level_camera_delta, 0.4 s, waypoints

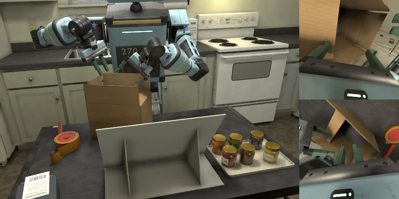R -216 275 1001, 33 94 11, -71 33 -62, 25. L -117 335 1069, -68 72 16, -70 -70 17, 110. Base. Camera 1362, -1 39 92, 100 3 0

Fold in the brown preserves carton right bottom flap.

R444503543513551478500 L501501500500500500501 B500500500
